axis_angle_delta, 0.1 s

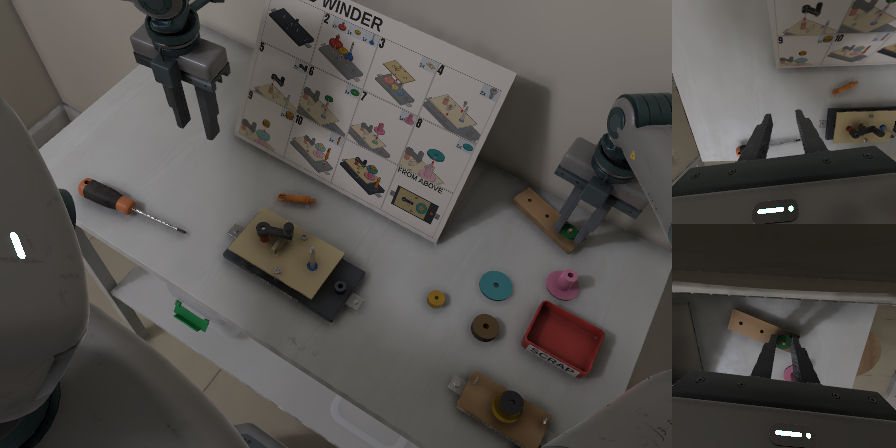R 730 -264 31, 0 0 -100, -9 -100 0, 26. L 502 314 129, 0 0 -100, 12 -99 0, 44. Base. Camera 79 -203 850, 46 27 -85, 55 -84 3

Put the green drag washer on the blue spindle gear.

right position: -0.1 0.0 1.2; gripper: 1.6
